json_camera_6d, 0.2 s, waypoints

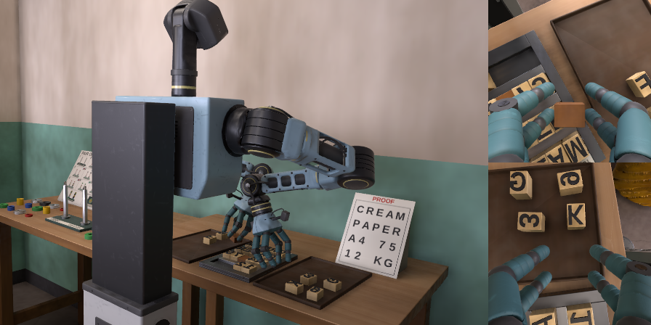R 89 276 1218, 26 95 -16, -70 7 -71, 46, tips 19 -31 131, 19 31 131, -19 31 131, -19 -31 131. L -39 233 1435, -46 89 -3, -39 -17 91, 35, tips 19 26 131, 19 -25 131, -19 -26 131, -19 27 131. Base. Camera 484, 4 -99 -12
{"right": {"position": [0.089, 0.276, 1.218], "rotation": [0.667, -0.297, -0.683, -0.699, 0.068, -0.712], "gripper": 0.046, "thumb": [0.019, -0.031, 0.131], "index": [0.019, 0.031, 0.131], "middle": [-0.019, 0.031, 0.131], "ring": [-0.019, -0.031, 0.131]}, "left": {"position": [-0.039, 0.233, 1.435], "rotation": [-0.797, -0.431, -0.423, -0.386, -0.174, 0.906], "gripper": 0.035, "thumb": [0.019, 0.026, 0.131], "index": [0.019, -0.025, 0.131], "middle": [-0.019, -0.026, 0.131], "ring": [-0.019, 0.027, 0.131]}, "base": [0.000, 0.000, 0.000]}

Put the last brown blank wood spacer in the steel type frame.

{"right": {"position": [0.103, 0.283, 1.187], "rotation": [0.224, -0.287, -0.932, -0.973, -0.010, -0.231], "gripper": 0.046, "thumb": [0.019, -0.031, 0.131], "index": [0.019, 0.032, 0.131], "middle": [-0.019, 0.031, 0.130], "ring": [-0.019, -0.032, 0.131]}, "left": {"position": [-0.040, 0.237, 1.412], "rotation": [-0.850, -0.450, -0.274, -0.211, -0.186, 0.960], "gripper": 0.035, "thumb": [0.019, 0.025, 0.131], "index": [0.019, -0.026, 0.131], "middle": [-0.019, -0.023, 0.130], "ring": [-0.019, 0.023, 0.130]}, "base": [0.000, 0.000, 0.000]}
